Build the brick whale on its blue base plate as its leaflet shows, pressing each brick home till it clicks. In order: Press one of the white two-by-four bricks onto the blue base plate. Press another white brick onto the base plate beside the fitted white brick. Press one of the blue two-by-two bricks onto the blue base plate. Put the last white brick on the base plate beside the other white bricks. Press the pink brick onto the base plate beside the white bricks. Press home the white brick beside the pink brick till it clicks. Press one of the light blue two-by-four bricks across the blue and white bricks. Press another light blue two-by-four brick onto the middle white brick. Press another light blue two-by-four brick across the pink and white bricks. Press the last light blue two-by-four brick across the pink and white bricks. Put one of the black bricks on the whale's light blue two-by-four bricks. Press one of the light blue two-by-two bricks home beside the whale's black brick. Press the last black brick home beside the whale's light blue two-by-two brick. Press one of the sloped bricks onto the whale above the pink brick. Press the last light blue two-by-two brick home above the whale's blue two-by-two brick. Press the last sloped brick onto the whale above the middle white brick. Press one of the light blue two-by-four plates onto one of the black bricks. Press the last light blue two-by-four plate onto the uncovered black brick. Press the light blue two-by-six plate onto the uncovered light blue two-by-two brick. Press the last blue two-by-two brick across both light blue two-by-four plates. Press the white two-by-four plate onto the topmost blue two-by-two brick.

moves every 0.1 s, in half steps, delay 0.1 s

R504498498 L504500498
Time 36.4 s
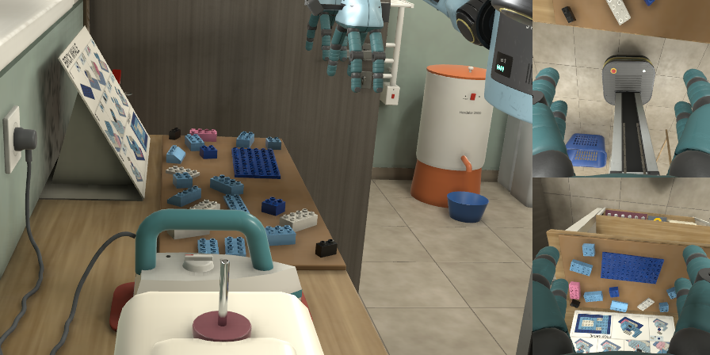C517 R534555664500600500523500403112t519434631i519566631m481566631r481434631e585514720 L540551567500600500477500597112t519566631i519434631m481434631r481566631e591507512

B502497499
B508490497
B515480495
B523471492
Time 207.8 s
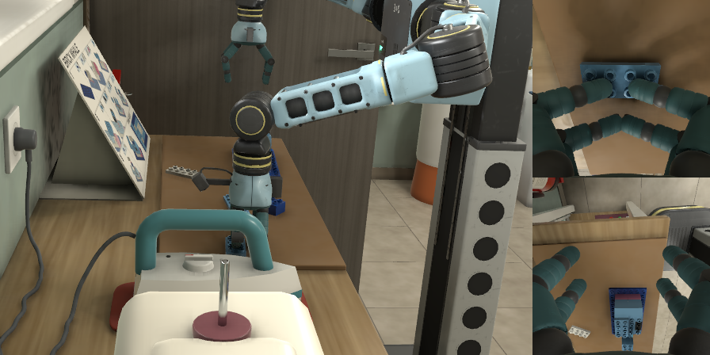C517 R491580707500600500600500508077t519454631i519547631m481546631r481455631e536525769 L499616532500600500492500600012t519513609i519485609m481495608r481506608e572536527

L506432579
L509442622
L510450648
L512456658e465486510
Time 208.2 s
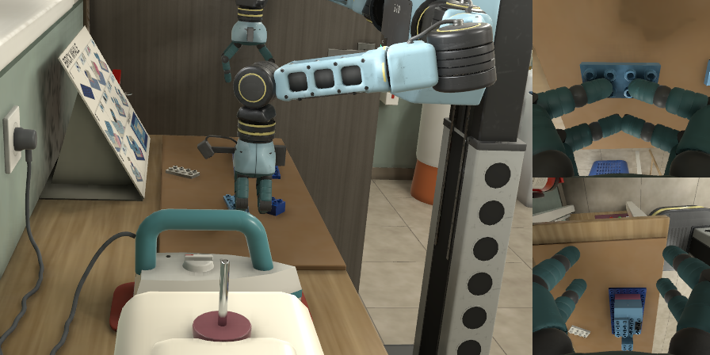C517 R492580707500600500600500508077t519454631i519547631m481546631r481455631e536525769 L500606545499600500492500600012t519513609i519485609m481495608r481506608e573534527

L513460660e452484511
L513462660e438480518
L514464661e422478528
L514466661
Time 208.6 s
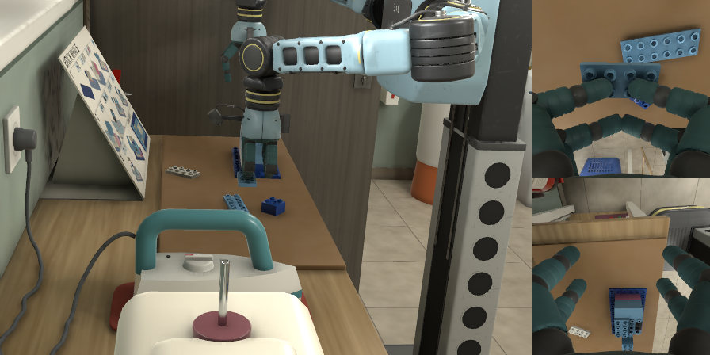C517 R491580707500600500600500508077t519454631i519547631m481546631r481455631e536525769 L502599571499600499492501600012t519513609i519485609m481495608r481506608e566532529

L515468663
L515472663
L515474663
L515476663e394480585
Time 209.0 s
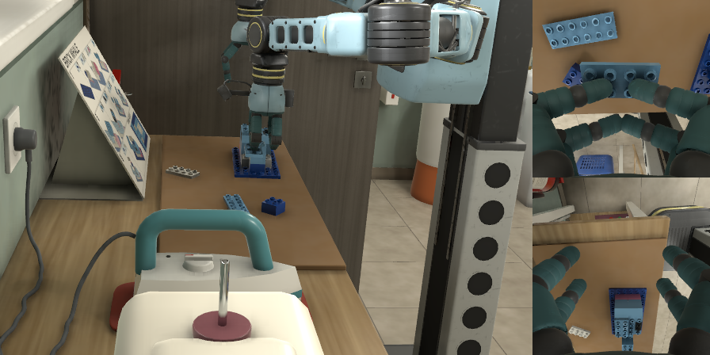C517 R491580707500600500600500508077t519454631i519547631m481546631r481455631e536525769 L504594597500600499492501600012t519513609i519485609m481495608r481506608e551528536

L515478663e398480597
L515482663e402484610
L516486665e410490622
L516494665e419496633
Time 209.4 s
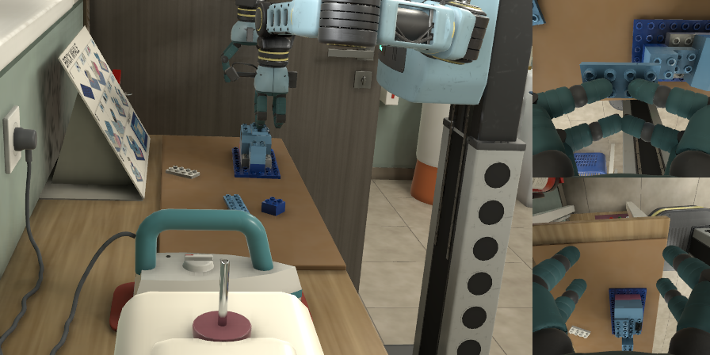C517 R491580707500600500600500508077t519454631i519547631m481546631r481455631e536525769 L506591624500600499492501600012t519513609i519485609m481495608r481506608e534525551

L516504665
L515520648
L513538618
L510542577
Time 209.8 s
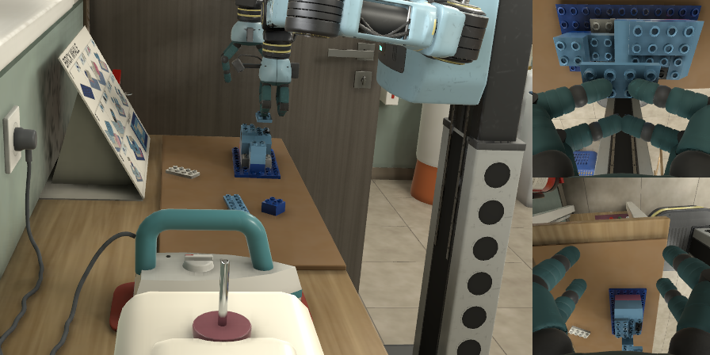C517 R491580707500600500600500508077t519454631i519547631m481546631r481455631e536525769 L508591647500600499492501600012t519513609i519485609m481495608r481506608e522525573

L505530539
hold
hold
hold
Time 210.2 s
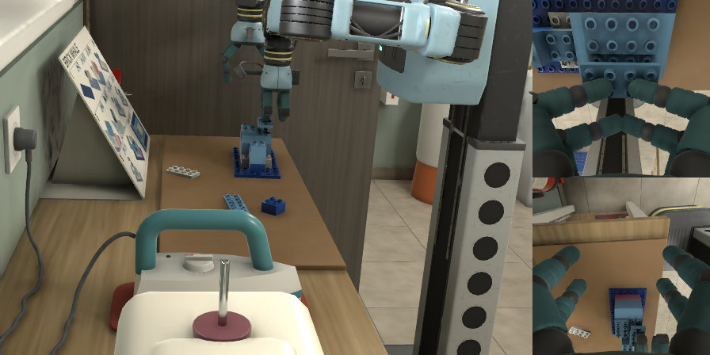C517 R491580707500600500600500508077t519454631i519547631m481546631r481455631e536525769 L509596657500600499492501600012t519513609i519485609m481495608r481506608e520528582

hold
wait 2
L503500496
hold
hold
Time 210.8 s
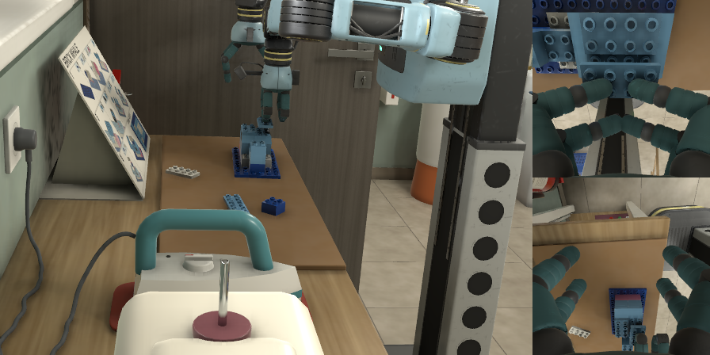C517 R491580707500600500600500508077t519454631i519547631m481546631r481455631e536525769 L509597657500600500492500600012t519513609i519485609m481495608r481506608e520528582

hold
L502504499
L502510499
L500514500
L499514498
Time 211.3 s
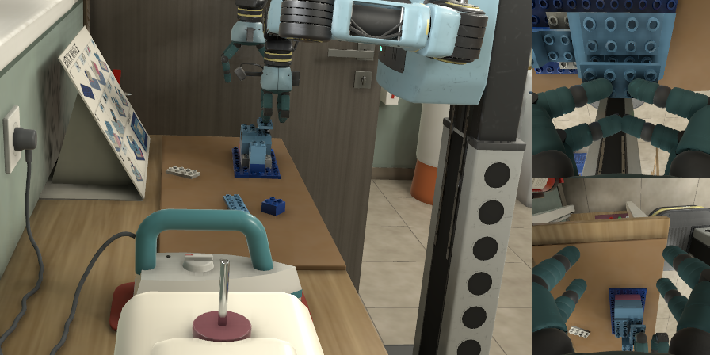C517 R491580707500600500600500508077t519454631i519547631m481546631r481455631e536525769 L509597657500600500492500600012t519513609i519485609m481495608r481506608e520528582

L499512498
hold
L501506497
L502506499
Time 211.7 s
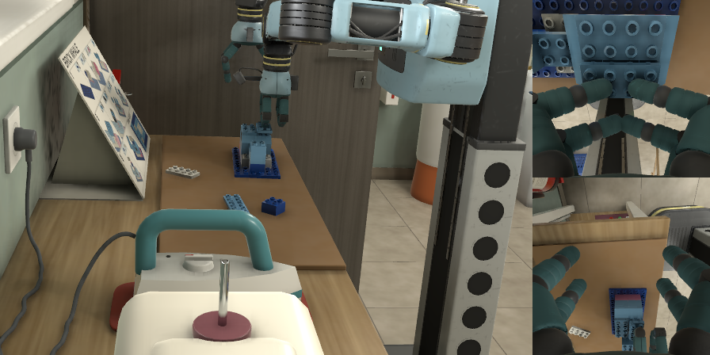C517 R491580707500600500600500508077t519454631i519547631m481546631r481455631e536525769 L508600657500600500492500600012t519513609i519485609m481495608r481506608e519529583

hold
L502502499
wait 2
L502496499
L500492500
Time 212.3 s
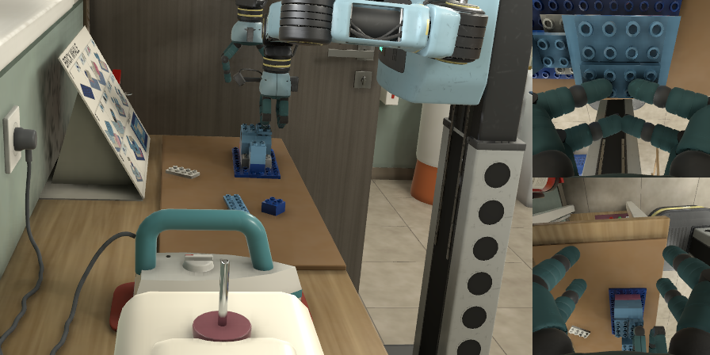C517 R491580707500600500600500508077t519454631i519547631m481546631r481455631e536525769 L508600657500600500492500600012t519513609i519485609m481495608r481506608e519530583

hold
L502496499
L502502499
L502506499
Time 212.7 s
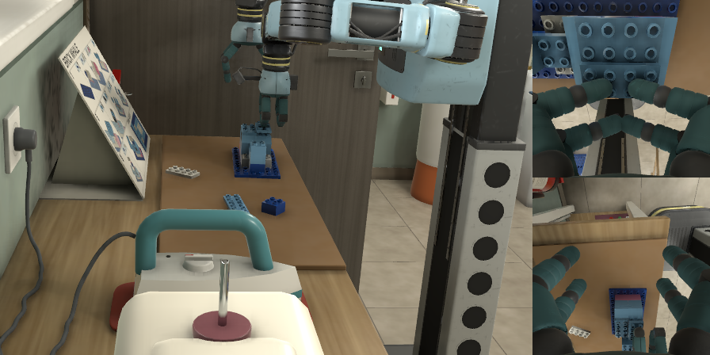C517 R491580707500600500600500508077t519454631i519547631m481546631r481455631e536525769 L508599657500600500492500600012t519513609i519485609m481495608r481506608e519529583

L501506497
hold
hold
hold
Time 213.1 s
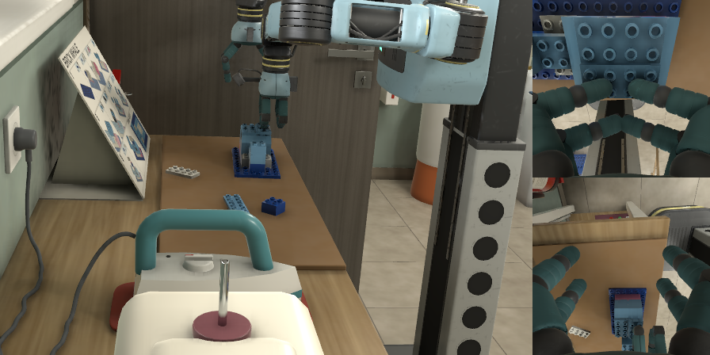C517 R491580707500600500600500508077t519454631i519547631m481546631r481455631e536525769 L508600657500600500492500600012t519513609i519485609m481495608r481506608e519530583

L502512499
L504522498
L504530498
L504534498
L501532497
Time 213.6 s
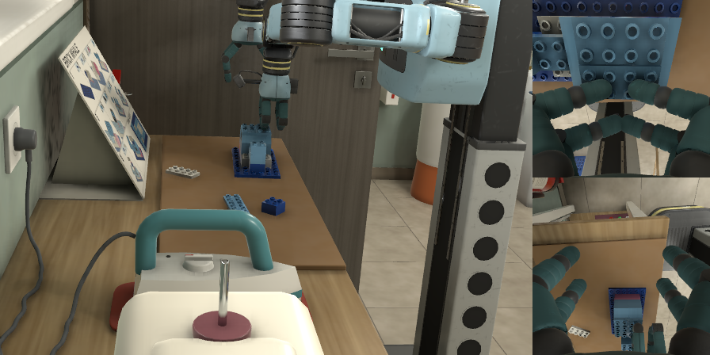C517 R492580707500600500600500508077t519454631i519547631m481546631r481455631e536525769 L508602657499600500492500600012t519513608i519485608m481495608r481506608e519530583

L503524496
L503510496
L503494496
L503492496
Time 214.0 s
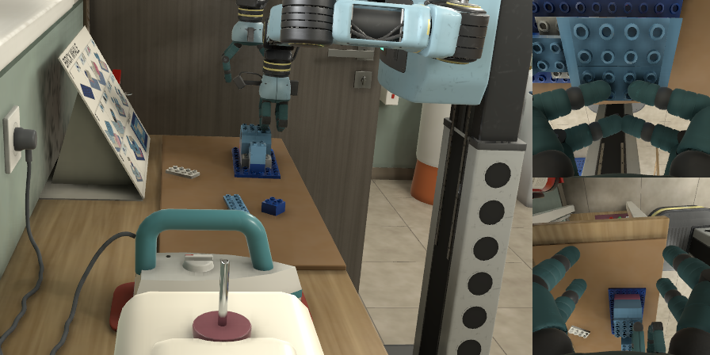C517 R492581707500600500600500508077t519454631i519547631m481546631r481455631e536525769 L508602657498600500492500600012t519513607i519484607m481495608r481506608e519531583

hold
hold
hold
hold
Lt500496497i500506496m500504497r500496497
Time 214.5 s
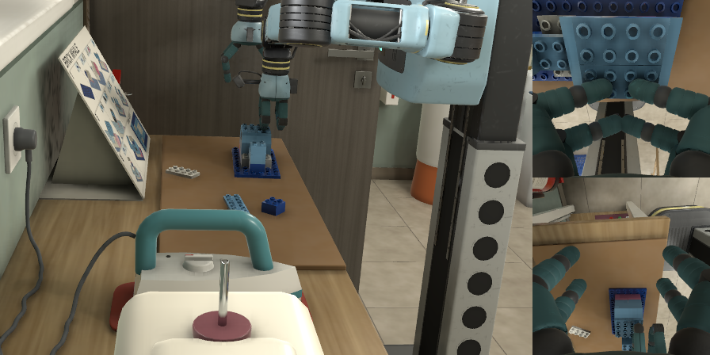C517 R491580707500600500600500508077t519454631i519547631m481546631r481455631e536525769 L508601657500600500492500600012t519513609i519485609m481495608r481506608e519530583

Lt500499499i500502499m500501499r500499499
Lt500501500i500499500m500499500r500501500
Lt500504500i500496500m500497500r500503500
L502498499t500505500i500494500m500495500r500505500
Lt500503500i500496500m500492500r500508500
Li500498500m500491500r500507500
Li500498501
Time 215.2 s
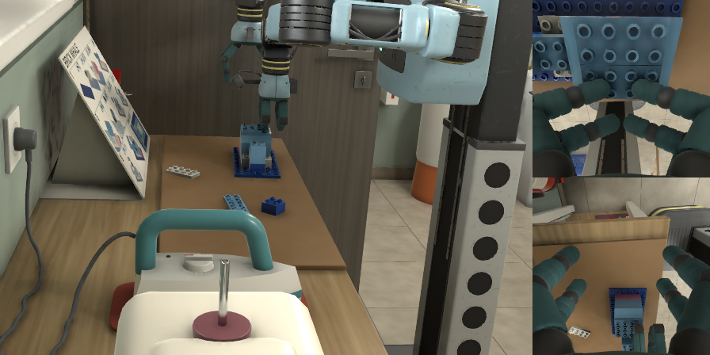C517 R491580707500600500600500508077t519454631i519547631m481546631r481455631e536525769 L508601657500600500492500600016t519516608i519483608m481490609r481511608e519530583

L503494496
L501476493500494500500
L499458483500480500500t500503502i500497502
L493460457500450500500t500501501i500500501r500501500
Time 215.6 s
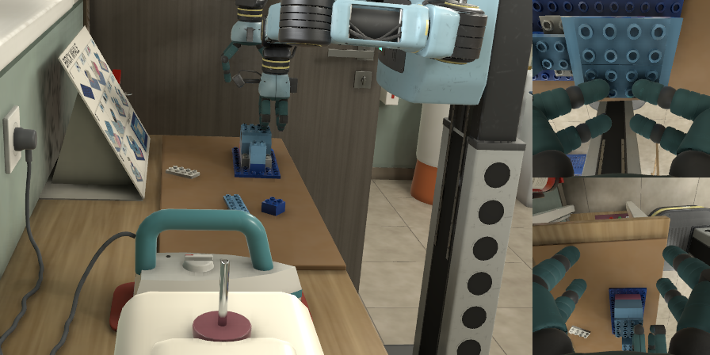C517 R491580707500600500600500508077t519454631i519547631m481546631r481455631e536525769 L508600657500600500492500600018t519517609i519482609m481483609r481516608e519530582

L486476427500418500500i500501500
L480492406500396500500
L478500398500386500500t500499499
L477504396500384500500r500500501e534490422
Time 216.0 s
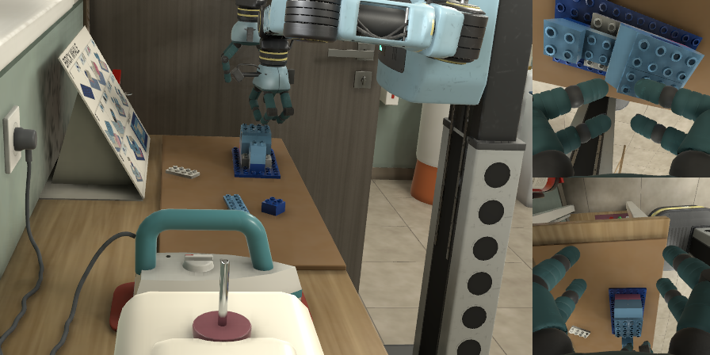C517 R491580707500600500600500508077t519454631i519547631m481546631r481455631e536525769 L506595647500600500455499589019t519518610i519482609m481483609r481517608e522527573

L478506398500382500500
L478508398499382498500
L478510398499382498500
L477512396499382498500
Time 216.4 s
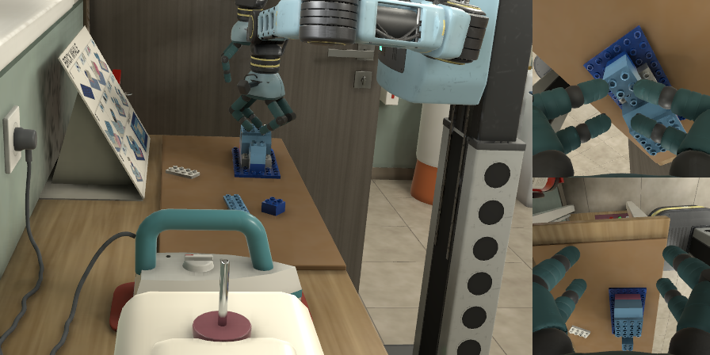C517 R491580707500600500600500508077t519454631i519547631m481546631r481455631e536525769 L501596630499600501409499542018t519517609i519483609m481483609r481517609e528526560

L477514396497382499500
L478516398497382499500
L478516398498384501500
L478516398500384500500e547504454
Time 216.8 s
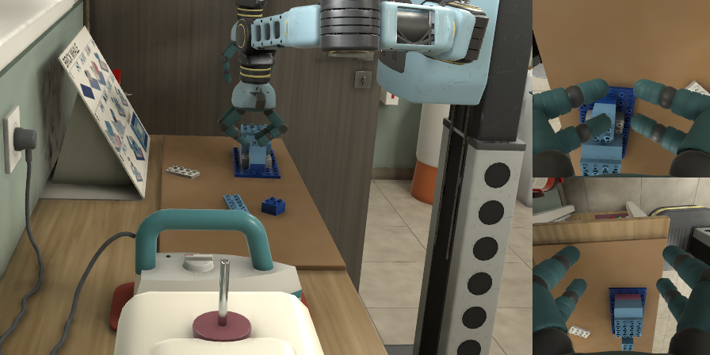C517 R491580707500600500600500508077t519454631i519547631m481546631r481455631e536525769 L497599613500600500403500475018t519517609i519483609m481483609r481517609e536527549

L478518398500384500500
L477520400500382500500
L478524402500382500500
L478530402498382501500
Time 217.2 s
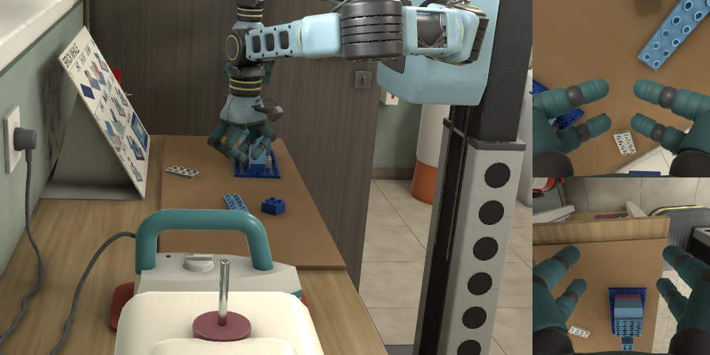C517 R491580707500600500600500508077t519454631i519547631m481546631r481455631e536526769 L493602597500600501439501420018t519517609i519483609m481483609r481517609e543529541

L480536406497386499500
L484540424499398498500e516514488
L489540443500418500500e508510494
L494528469500448500500
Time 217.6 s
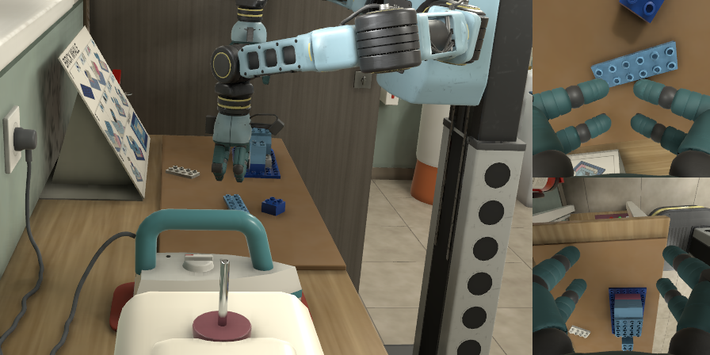C517 R491580707500600500600500508077t519454631i519547631m481546631r481455631e536526769 L489607581500600500501500400018t519517609i519483609m481483609r481517609e548531537

L499514485498474501500
hold
L502500499
hold
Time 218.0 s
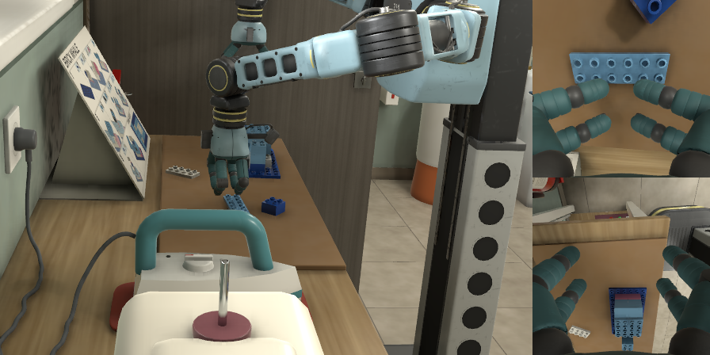C517 R491580707500600500600500508077t519454631i519547631m481546631r481455631e536525769 L488611577500600500524500403018t519517609i519483609m481483609r481517609e549532537

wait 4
L504498503
hold
hold
hold
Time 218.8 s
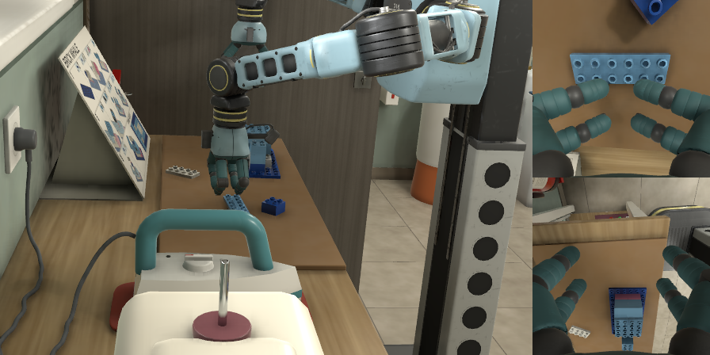C517 R491580707500600500600500508077t519454631i519547631m481546631r481455631e536525769 L488611578500600500523500403018t519517609i519483609m481483609r481517609e549532537

L502508499t500501500i500499500m500499500r500502500
L502516499501498502500
L503526501
L503530501m500499500
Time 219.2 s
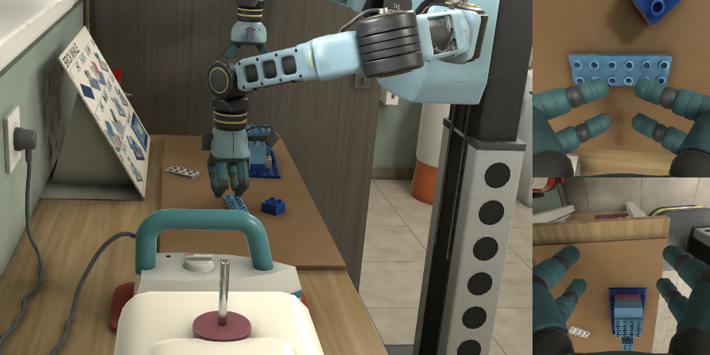C517 R491580707500600500600500508077t519454631i519547631m481546631r481455631e536525769 L488613578500600500524500403020t519518609i519482609m481482609r481518609e549532537

L503526501500500500500
L502520499
hold
hold
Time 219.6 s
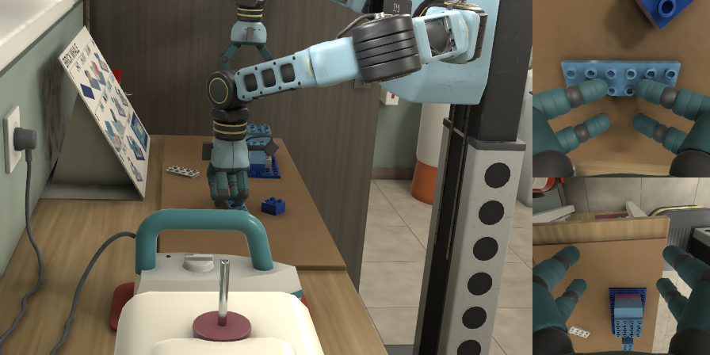C517 R491580707500600500600500508077t519454631i519547631m481546631r481455631e536525769 L488617578500600500524500403020t519518609i519482609m481482609r481519609e548534538

hold
Lt500496500i500505500m500505500r500495499
hold
Lt500496500
Lt500496501i500505500m500505500r500495500
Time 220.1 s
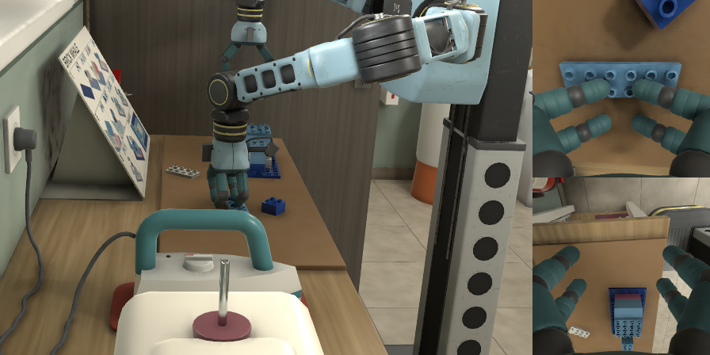C517 R491580707500600500600500508077t519454631i519547631m481546631r481455631e536525769 L488617578500600500524500403016t519516608i519484609m481483609r481517609e548534538

Lt500500501i500500501m500505500r500495500
Li500500499m500505500
Lt500501499i500500499m500505500r500495500
Lm500505500r500495500
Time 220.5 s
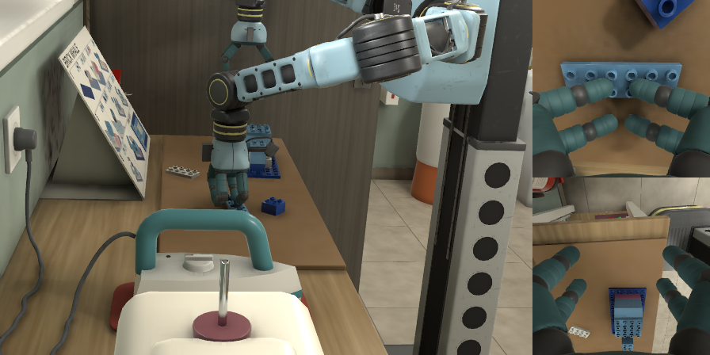C517 R491580707500600500600500508077t519454631i519547631m481546631r481455631e536525769 L488617578500600500524500403012t519514610i519486610m481490609r481511609e548534538

Lm500505500r500495500
Lt500499500i500501500m500500499r500500499
Lt500497499i500504498m500502498r500498498
Lt500495500i500505500m500502500r500497500
Lt500499499i500502499m500502499r500498499
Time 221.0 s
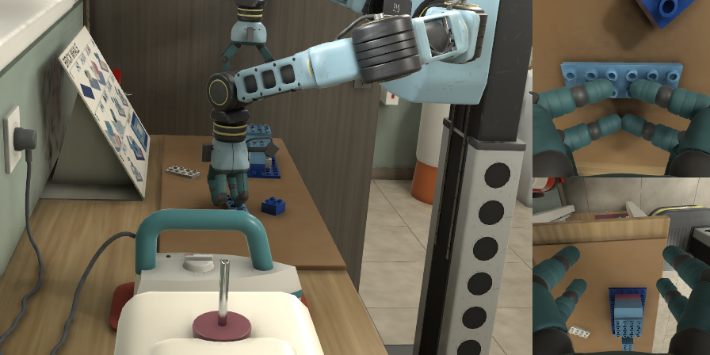C517 R491580707500600500600500508077t519454631i519547631m481546631r481455631e536525769 L488617578500600500524500403012t519514609i519486609m481493609r481507609e548534538

Lt500498498i500504497m500504498r500497498
Lt500496496i500507494m500506495r500494495
Li500507495
Lm500506496
